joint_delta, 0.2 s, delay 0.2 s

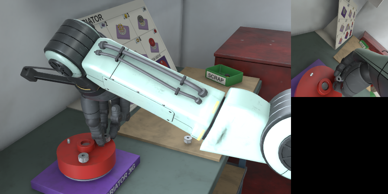R joints -8 18 92 -38 -104 75, 614 -50 892, 0 0 -100, 19 -98 0, 13, tips 20 41 148, 31 72 150, 8 75 150, -13 50 71. Torso joints 703. Camera 238 451 1278, 44 -79 -43, -88 -48 0

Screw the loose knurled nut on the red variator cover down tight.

R552413623625672168505t500498500i500502500m500502500r500500500
